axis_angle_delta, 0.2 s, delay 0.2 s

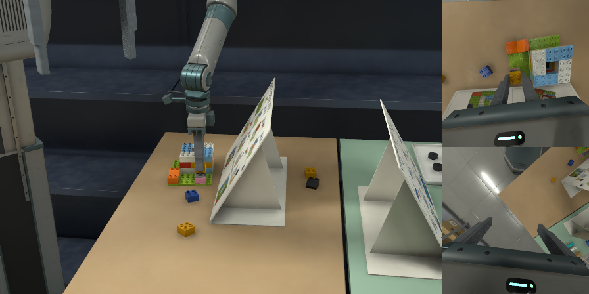R 713 -5 1376, 0 0 -100, 0 100 0, 128. L 250 469 884, -1 0 -100, -80 60 1, 31. Base. Camera 1545 -321 1604, -76 51 -40, 56 83 -2

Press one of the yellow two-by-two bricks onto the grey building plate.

right position: 0.0 0.0 0.0; rotation: 0.72 -0.69 0.11 0.1
left position: -0.1 0.0 -1.4; gripper: 2.1
base: 0.0 0.0 0.0
